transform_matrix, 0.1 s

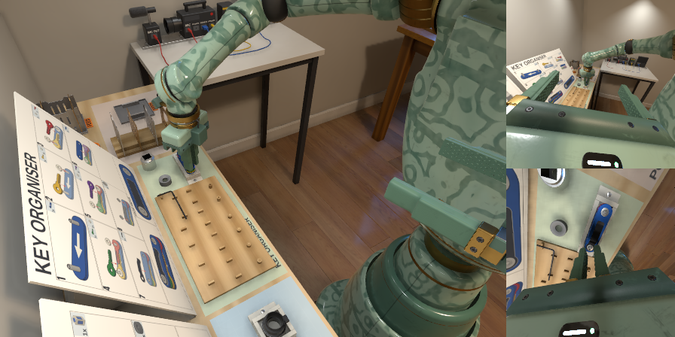R 449 -440 47, 0 -1 -100, -83 -56 0, 13. L 341 17 354, 21 -97 -7, -97 -21 -12, 110. Base. Camera 613 134 577, -37 -63 -69, -87 50 1
right matrix: 0.559 -0.829 0.001 0.449 -0.829 -0.559 -0.005 -0.440 0.005 0.002 -1.000 0.047; gripper: 0.013
left matrix: -0.107 -0.971 0.215 0.341 -0.094 -0.205 -0.974 0.017 0.990 -0.125 -0.069 0.354; gripper: 0.110
base: 0.000 0.000 0.000

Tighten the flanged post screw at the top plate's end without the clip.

right matrix: 0.559 -0.829 0.000 0.449 -0.829 -0.559 -0.006 -0.440 0.005 0.003 -1.000 0.044
left matrix: -0.108 -0.971 0.215 0.341 -0.094 -0.205 -0.974 0.017 0.990 -0.125 -0.069 0.354
